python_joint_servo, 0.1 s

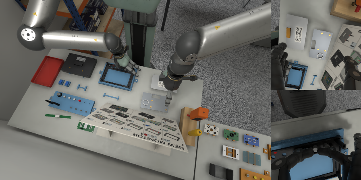R joints 71 13 -115 124 -67 -36 111, 251 -3 23, 2 15 -99, 9 98 15, 6, tips 0 -13 129, 23 89 140, 0 10 131, -23 89 140. L joints 117 53 -129 133 -68 1 -4, 383 261 186, -1 1 -100, 98 19 -1, 126, tips 0 76 145, 23 -74 147, 0 -74 147, -23 -74 147. Torso joints 824. Base. Camera 642 184 789, -33 -11 -94, -26 97 -2
right.servo_j([1.234, 0.233, -2.000, 2.165, -1.165, -0.621, 1.933])
right.gripper.move(0.006)
right.move_thumb(0.000, -0.013, 0.129)
right.move_index(0.023, 0.089, 0.140)
right.move_middle(0.000, 0.010, 0.131)
right.move_ring(-0.023, 0.089, 0.140)
left.servo_j([2.046, 0.923, -2.247, 2.326, -1.183, 0.019, -0.072])
left.gripper.move(0.126)
left.move_thumb(0.000, 0.076, 0.145)
left.move_index(0.023, -0.074, 0.147)
left.move_middle(0.000, -0.074, 0.147)
left.move_ring(-0.023, -0.074, 0.147)
torso.move(0.824)
base.move(0.000, 0.000, 0.000)

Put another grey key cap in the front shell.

right.servo_j([1.233, 0.234, -2.000, 2.165, -1.163, -0.622, 1.932])
right.gripper.move(0.002)
right.move_thumb(0.000, -0.012, 0.127)
right.move_middle(0.000, 0.008, 0.130)
